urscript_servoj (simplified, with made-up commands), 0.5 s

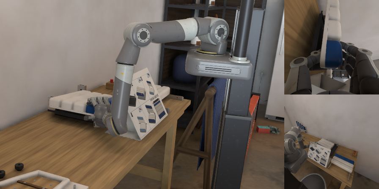R joints -35 88 6 85 126 -113 34, 589 91 105, 59 -81 -6, -2 -9 100, 43, tips 0 -34 175, 30 27 177, 0 33 177, -30 32 177. Torso joints 902. Base. Camera 136 1715 679, 13 -95 -28, -99 -15 7
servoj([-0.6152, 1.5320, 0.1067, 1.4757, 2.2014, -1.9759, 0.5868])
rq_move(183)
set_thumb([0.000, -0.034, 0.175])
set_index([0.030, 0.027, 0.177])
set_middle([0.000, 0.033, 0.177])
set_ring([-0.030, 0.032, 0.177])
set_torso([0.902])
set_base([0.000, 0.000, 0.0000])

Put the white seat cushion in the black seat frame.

servoj([-0.6134, 1.5313, 0.1072, 1.4778, 2.2001, -1.9772, 0.5798])
rq_move(180)
set_thumb([0.000, -0.036, 0.175])
set_index([0.030, 0.029, 0.178])
set_middle([0.000, 0.034, 0.177])
set_ring([-0.030, 0.034, 0.177])
set_base([0.000, 0.000, 0.0003])
